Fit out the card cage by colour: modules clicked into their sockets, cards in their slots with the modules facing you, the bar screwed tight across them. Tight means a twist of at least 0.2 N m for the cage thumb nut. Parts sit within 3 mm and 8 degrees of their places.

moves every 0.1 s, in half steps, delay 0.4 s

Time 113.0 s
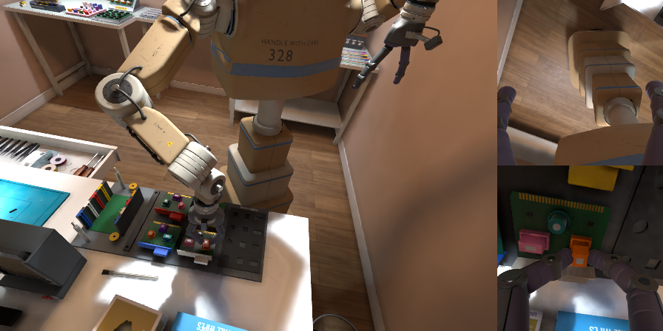C546 R486658320499599485600500497010t500486645i500513646e444569355 L596561394500600500407500463126t500575646i500426647e636482432

hold
hold
Rt500508497i500489496
R500496503t500499500i500499500
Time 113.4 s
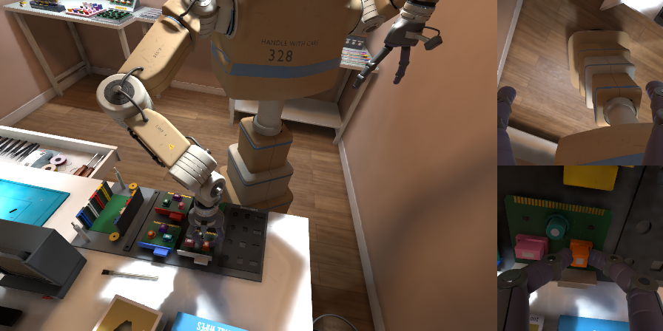C546 R487660320499599484600500495010t500486645i500513646e444570355 L596561393500600500407500463126t500575646i500426647e636483432

Rt500498500i500502500
R500496503t500496500i500504500
R500494503t500497500i500504500
R501490504i500503500
R501476504t500498500i500503500
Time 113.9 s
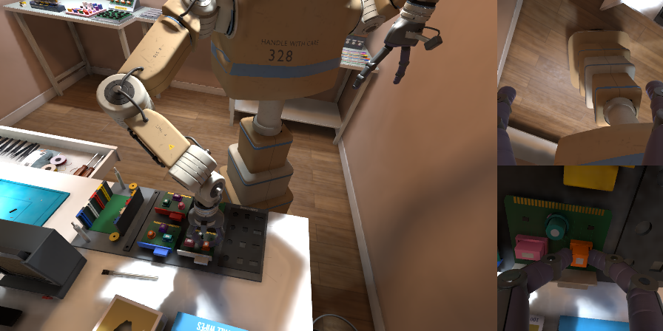C546 R487660320499599484600500495012t500485645i500514646e444570355 L596561394500600500407500463126t500575646i500426647e636483432

R501466507
R501474507t500498500i500502500
R501490504
hold
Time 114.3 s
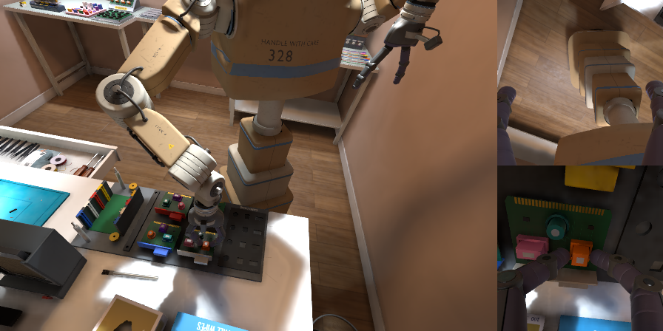C546 R486660320499599484600500495020t500481646i500518646e444569355 L596561393500600500407500463126t500575646i500426647e636483432

hold
R489490497510506499500t500504500i500496500
R475482491520512497500
R469480488523514497500t500504500i500496500e513470482
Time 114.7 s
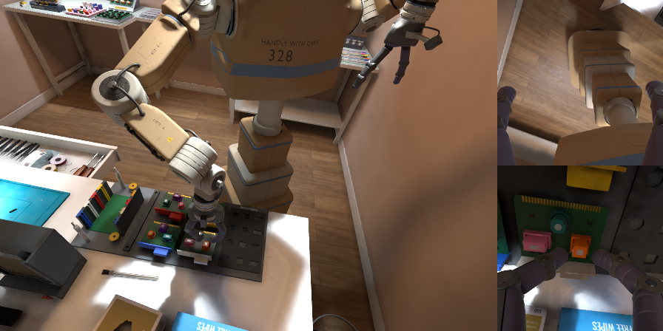C546 R486656321499599484600500495024t500479646i500520646e443568355 L596561394500600500407500463126t500575646i500426647e636483432

R475482491520512497500t500504500i500496500e514470480
R484486496511508500500t500504500i500496500e511478486
Rt500504500i500496500e510494493
Rt500504500i500496500
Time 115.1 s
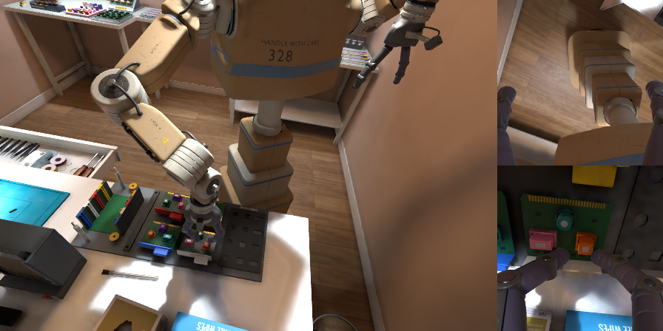C546 R484654320500600491600499490019t500482646i500518646e443566354 L596561394500600500407500463126t500575646i500426647e636483432

R500498503500500500500t500504500i500496500
Rt500504500i500496500
Rt500504500i500495500
Rt500504500i500495500
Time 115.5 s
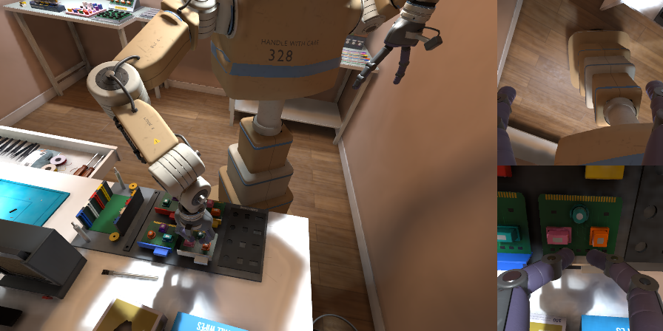C546 R480652319500600500599500484010t500487646i500513646e444562351 L596561393500600500407500463126t500575646i500426647e636482432

Rt500504500i500495500
R504496504t500506498i500490496
R516502504t500510496i500485493
R528508506t500504498i500494497e526500489
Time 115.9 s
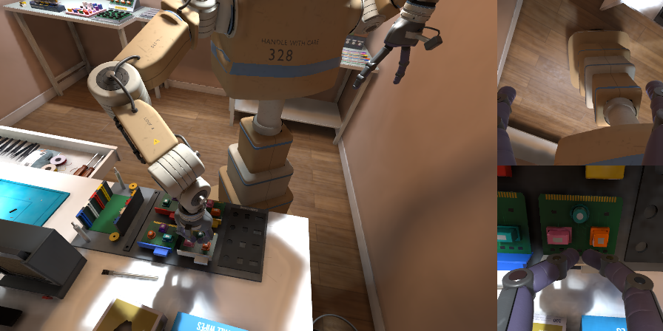C546 R480653319500600500599500484001t500492646i500509646e444562351 L596561393500600500407500463126t500575646i500426647e636482432

R531512506t500503499e530500488
R527510504i500495498
R514510506i500495498
R507512504t500503498
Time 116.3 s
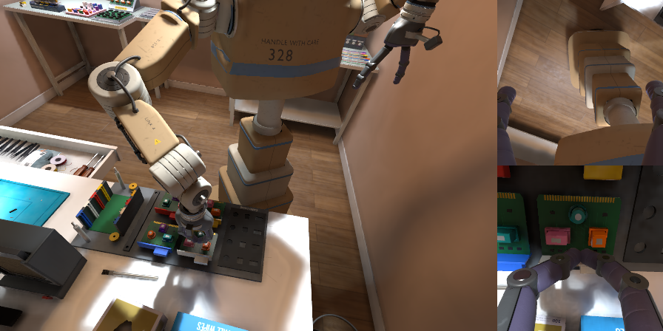C546 R481653319500600500599500484000t500494646i500506647e445562351 L596561394500600500407500463126t500575646i500426647e636482432

R500514503
R500516503
R499522504t500512494i500483491
R499528504t500521488i500470481
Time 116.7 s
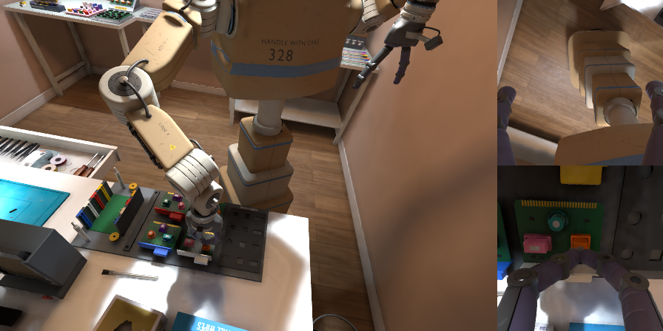C546 R486656319500600500599500484000t500494646i500506647e449563350 L596561393500600500407500463126t500575646i500426647e636482432

Rt500525485i500465475
R500520503i500466476
R501502504i500465477
R501482504t500524487
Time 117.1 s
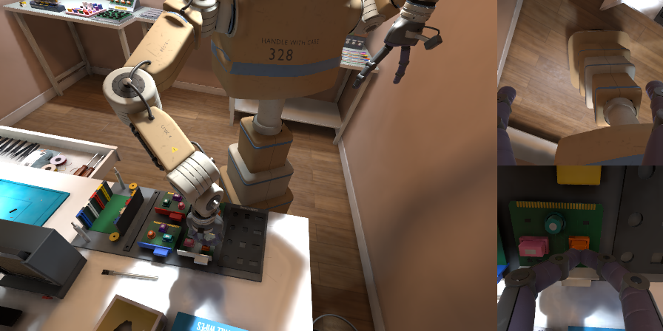C546 R487657319500600500599500484000t500493645i500506646e450564350 L596561394500600500407500463126t500575646i500426647e636482432

R499474507
R491472517i500465476
R480482537
R471492548
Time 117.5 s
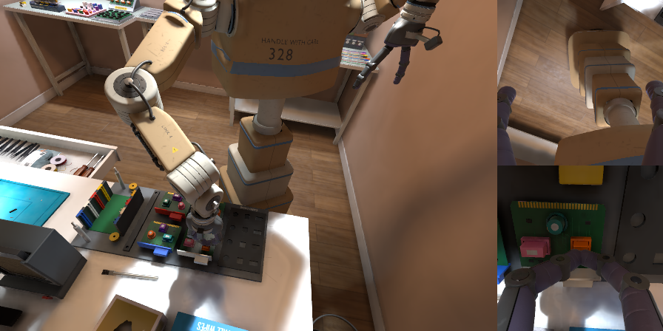C546 R486658319500600500599500484000t500495644i500505645e451564350 L596562394500600500407500463126t500575646i500426647e636483432

R476502538
R489508520
R496512507
R500512503t500518489i500472482
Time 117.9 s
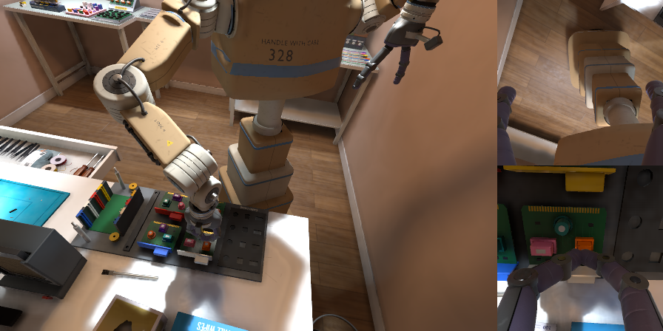C546 R485654322500600500599500485000t500496645i500505646e446562351 L596561393500600500407500463126t500575646i500426647e636482432

R500514503t500511493i500480489
R500516503t500504497i500490495
R500520503t500505497
R499526504t500515492i500477487
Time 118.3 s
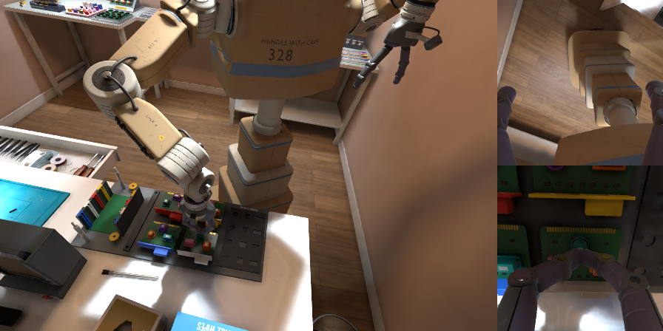C546 R481656327500600500599500485000t500496645i500505646e441563353 L596561393500600500407500463126t500575646i500426647e636482432

Rt500524486i500467477
R499518504i500466478
R500500503
R500482503t500523487
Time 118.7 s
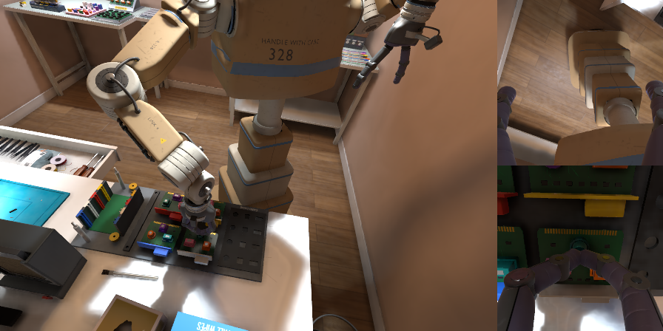C546 R481658327500600500599500484000t500494644i500505644e442564354 L596561394500600500407500463126t500575646i500426647e636482432

R494472500t500499503i500499502
R487472496t500500502
R475484483t500505498i500490496
R463494471t500517490i500473484
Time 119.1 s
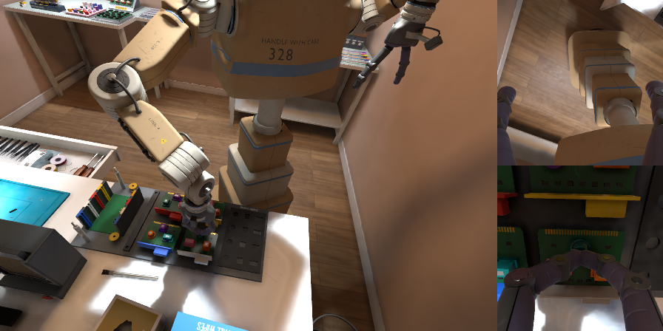C546 R481658327500600500599500484000t500495643i500505644e442564353 L596562394500600500407500463126t500575646i500426647e636483432

R469502474t500526484i500462473
R483508486t500524485
R496510499t500521487i500467478
R500512503t500514491i500476485
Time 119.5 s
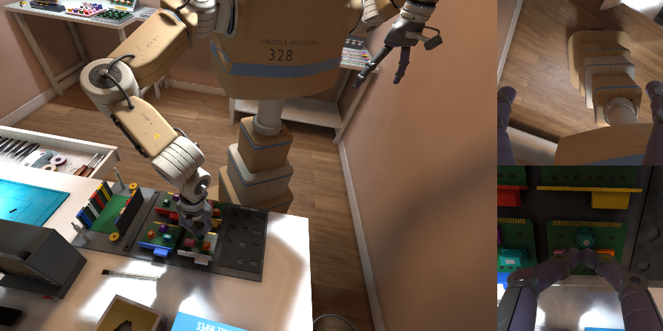C546 R478654325500600500599500484000t500494646i500506647e440562354 L596561394500600500407500463126t500575646i500426647e636482432

R501514504t500508495i500485492
R500516503t500501498i500495497
R500520503t500504497i500492496
R500526503t500514493i500478488
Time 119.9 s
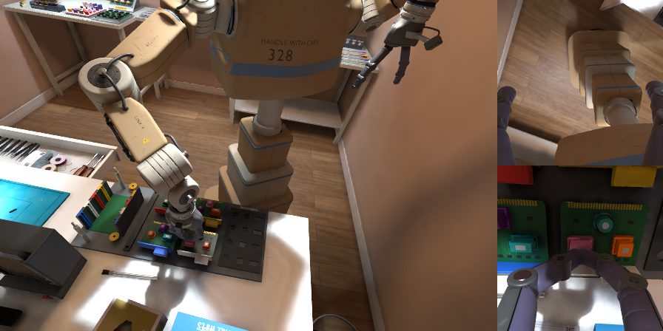C546 R474656321500600501599500484000t500495645i500505646e439562354 L596561393500600500407500463126t500575646i500426647e636482432

R500524503t500523487i500467478
R500520503t500524487i500466478
R500504503
R500488503
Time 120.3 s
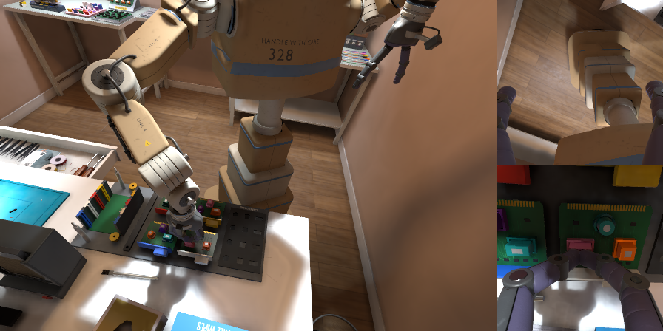C546 R474658321501600500599500484000t500493644i500504645e440563354 L596561394500600500407500463126t500575646i500426647e636482432

R500476503t500524487i500466477
R500468506t500500502i500500501
R500476506t500500502
Rt500502499i500493497
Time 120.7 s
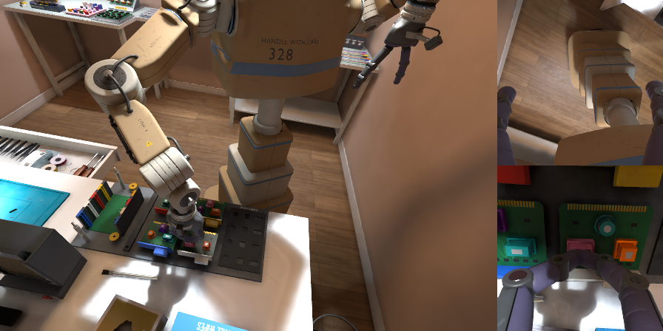C546 R474658321500600500599500484000t500494643i500504644e441563354 L596562394500600500407500463126t500575646i500426647e636483432

Rt500514493i500477488
Rt500523486i500465477
R503496506t500524485i500464474
R510494524t500518489i500472482
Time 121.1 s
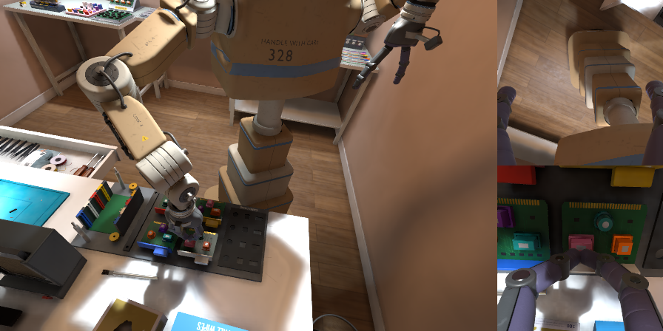C546 R474654321500600500599500484000t500493646i500506646e439561354 L596561393500600500407500463126t500575646i500426647e636482432

R518494544500498500500t500511493i500481489
R525494565t500504497i500490495e490498504
R530494579t500499500i500498499e493502504
R533494585t500500499i500499499e497504503
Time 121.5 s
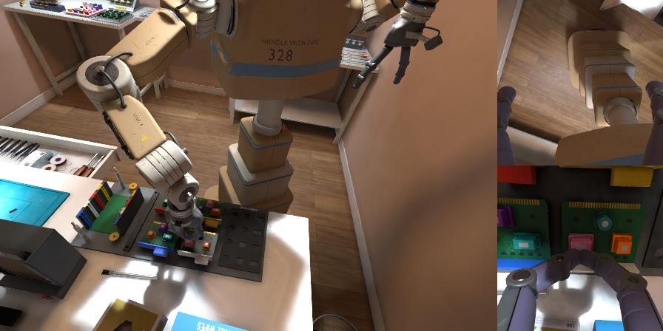C546 R474654321500600500599500484000t500494645i500504646e439561354 L596561393500600500407500463126t500575646i500426647e636482432

R533494582501498501500t500500499e504502499
R528494568t500501499e509500494
R521494550e510498493
R510496527e506498494
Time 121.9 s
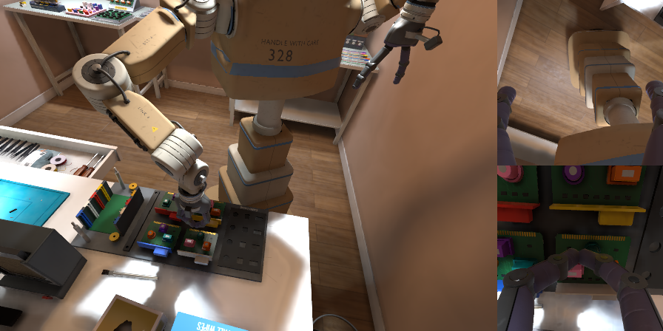C546 R478653333500600500599500485000t500492645i500504646e436561355 L596561394500600500407500463126t500575646i500426647e636483432

hold
hold
hold
R516504504t500502500i500497499
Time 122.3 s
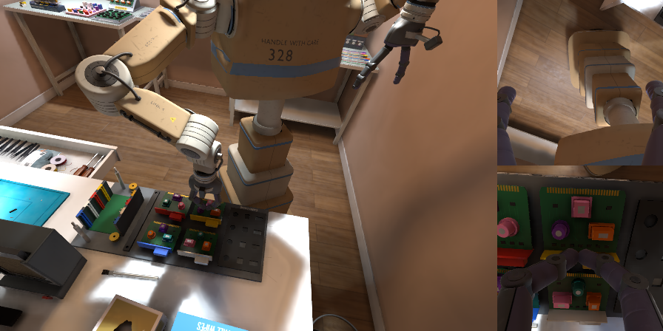C546 R484652347499600500599501486000t500491645i500505646e437561355 L596561394500600500407500463126t500575646i500426647e636482432

R528510506499500499500
R531512506
R527512504t500502499
R517512503
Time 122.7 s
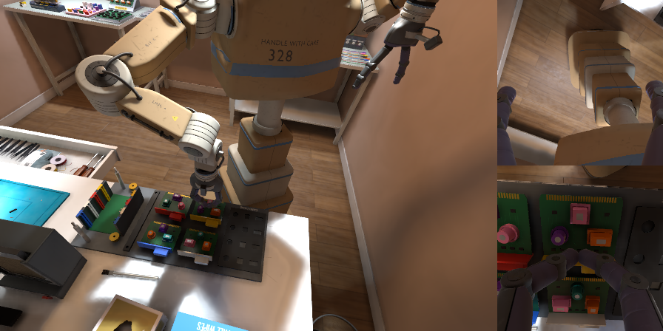C546 R484652348500600501599500486000t500491645i500505646e437561355 L596561393500600500407500463126t500575646i500426647e636483432

R506514503
R500514503
R500516503
R500522503t500507498i500491496
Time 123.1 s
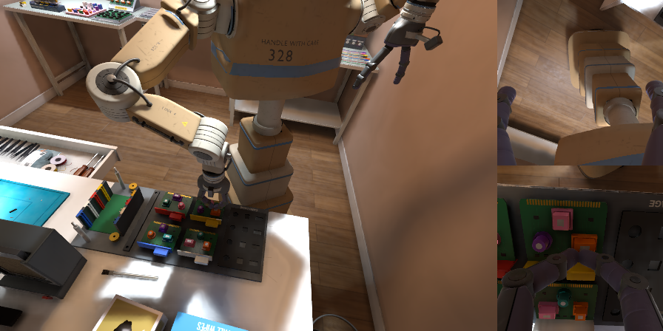C546 R490655348500600500599500486000t500491645i500505646e442564353 L596561393500600500407500463126t500575646i500426647e636483432

R500528503t500517493i500478488
Rt500525486i500467477
R501520501t500525486i500467477
R501502501t500524487
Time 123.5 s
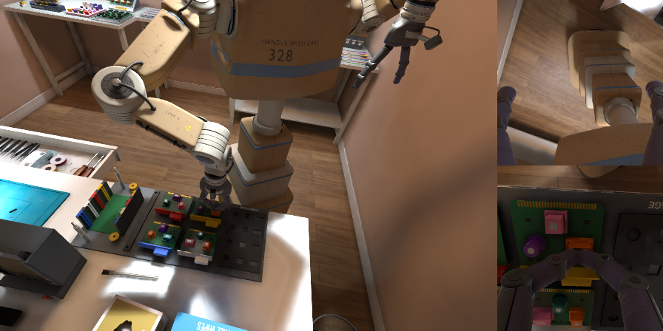C546 R491657348500600500599500486000t500491645i500504645e443565353 L596561394500600500407500463126t500575646i500426647e636483432

R503482503i500468478
R499474507t500525487i500467477
R491474517i500466477
R480482534
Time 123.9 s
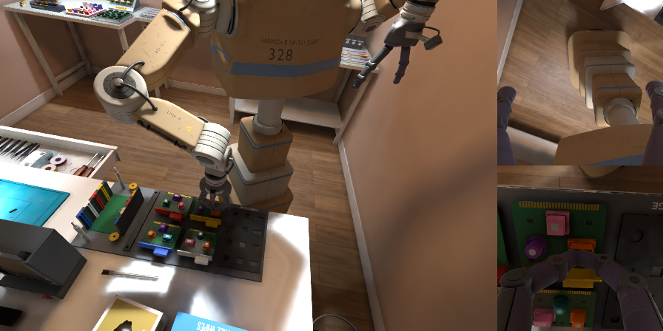C546 R490658348499600500599501486000t500492643i500503644e444566353 L596561394500600500407500463126t500575646i500426647e636483432

R473492546i500465476
R476502538
R487510521
R496512507t500521488i500469479
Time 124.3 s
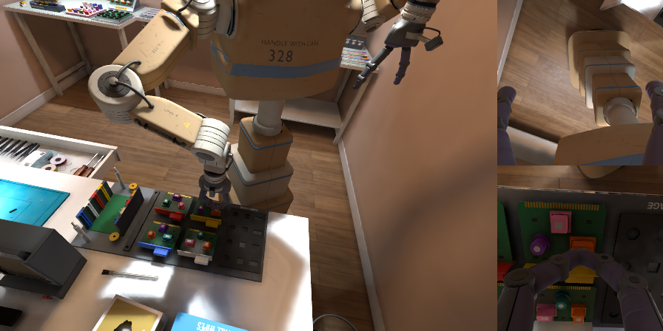C546 R490655349500600500599500486000t500494644i500504645e442564353 L596561393500600500407500463126t500575646i500426647e636483432

R500514503t500514492i500477486
R501514501t500508496i500486493
R500516503t500501499i500496498
R499520504t500503498i500495498
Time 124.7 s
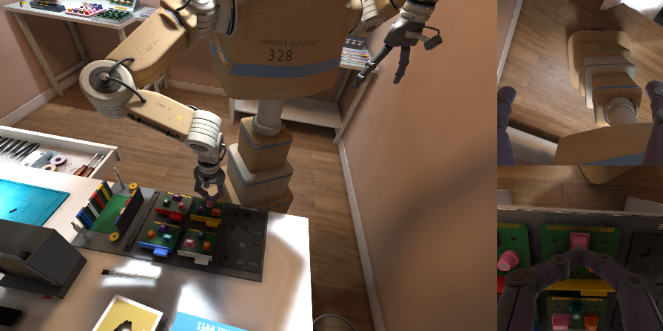C546 R485655356500600500599500486000t500494645i500504645e437564356 L596561394500600500407500463126t500575646i500426647e636483432

R497526503t500505498i500494498
R497524503t500506498i500493498
R497518503t500508498i500491498
R497500503i500490497
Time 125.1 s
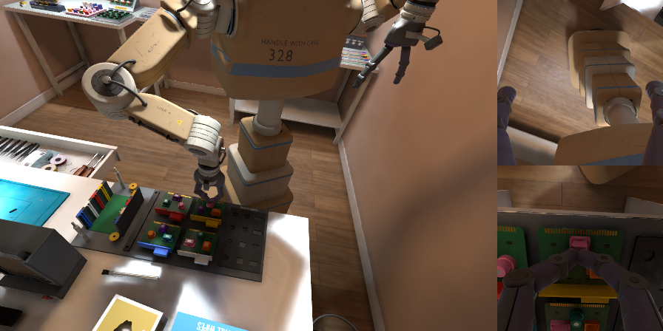C546 R485658356500600500599500486000t500492645i500503644e437566357 L596561394500600500407500463126t500575646i500426647e636483432

R497482503t500509497i500488496
R494474500t500510496i500486494
R489474494t500511496i500484493
R475484480t500512495i500483492
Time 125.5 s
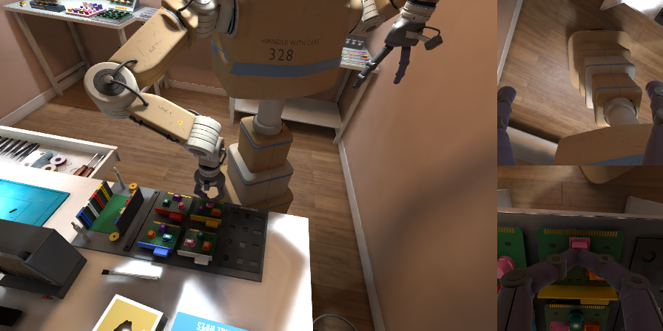C546 R486658356500600500599500486000t500492644i500503643e437566357 L596562394500600500407500463126t500575646i500426647e636483432

R462492470t500513495i500482491
R468502476t500514494i500480490e480484508
R482508487t500514493i500479489e493490501
R496512496t500511494i500482491e501500499
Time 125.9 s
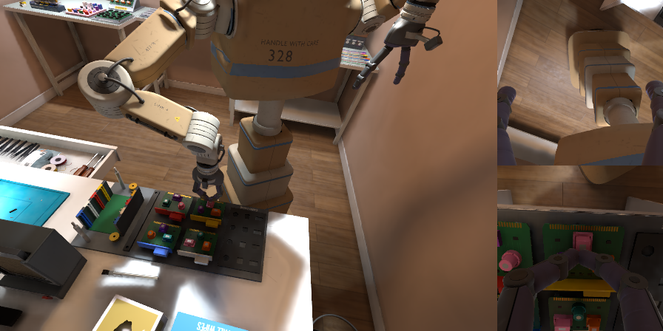C546 R484655355500600500599500486000t500493645i500504645e436564357 L596561393500600500407500463126t500575646i500426647e636483432

R501512501t500504497i500492496
R503514503t500501499i500497499
R501516504t500501499
R499522504i500499499
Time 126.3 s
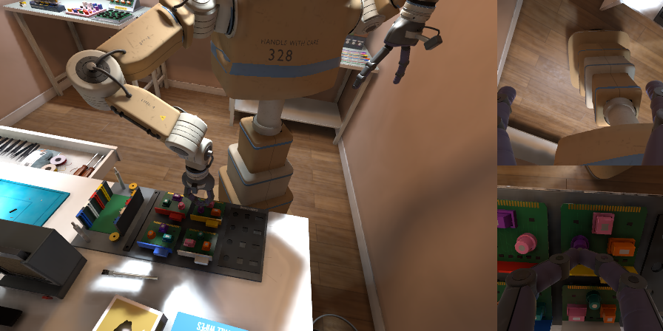C546 R478655350500600500599500486000t500493646i500504646e432561358 L596561393500600500407500463126t500575646i500426647e636482432

R497526503t500512494i500487493
R497524503t500521489i500475485
R497520503t500521489i500474485
R499498499t500521489i500473484
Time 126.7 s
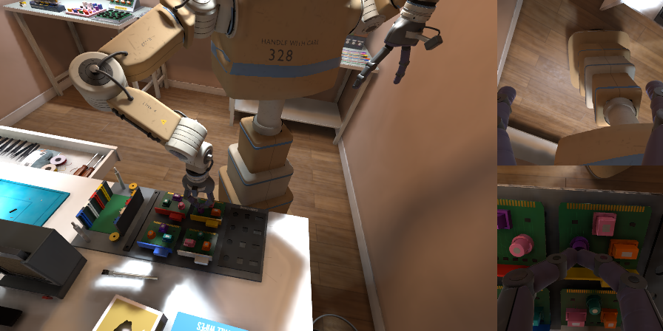C546 R478657350500600500599500486000t500491646i500503645e432562359 L596561394500600500407500463126t500575646i500426647e636482432

Rt500522489i500472483
R500500500i500470482
Rt500522488
Rt500523487i500469480
